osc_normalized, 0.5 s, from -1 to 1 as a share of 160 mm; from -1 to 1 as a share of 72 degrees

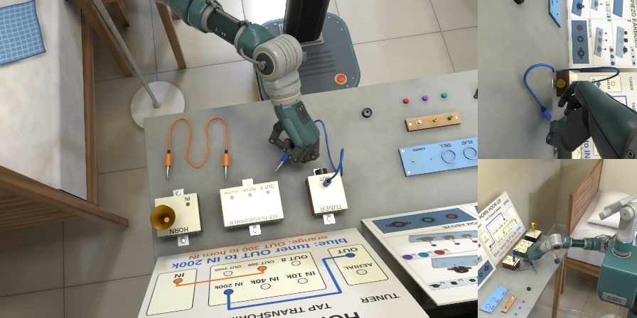R 555 -237 28, 38 -40 -83, 71 71 -1, 16, tips 17 25 106, 17 68 108, 6 44 74, -10 40 66, -22 39 60. Camera 784 -353 835, -28 1 -96, 16 99 -3

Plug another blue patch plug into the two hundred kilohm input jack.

[0.008, 0.009, -0.166, 0.002, 0.001, -0.025, 0.68, 0.000, 0.000, 0.000, 0.000, 0.000, 0.000, 0.000, 0.000, 0.000, 0.000, 0.000, 0.000, 0.000, 0.000, 0.000]
